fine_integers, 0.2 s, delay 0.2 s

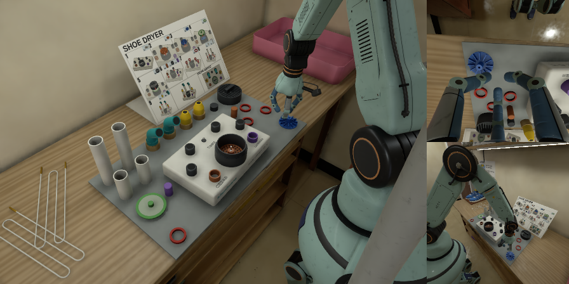R 329 -274 90, 0 1 -100, 48 88 1, 27, tips 0 -22 147, 19 11 146, -19 11 147. Base. Camera 2 531 756, 44 -56 -70, -78 -62 1
32889,-27380,8964,-7805,-30402,-130,2721,0,-2174,14679,1877,1067,14635,-1851,1090,14655,0,0,0

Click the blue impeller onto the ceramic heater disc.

32328,-32074,5844,-7814,-30428,19,2733,0,-2206,14686,1808,1032,14651,-1828,1104,14668,-3,-3,-1
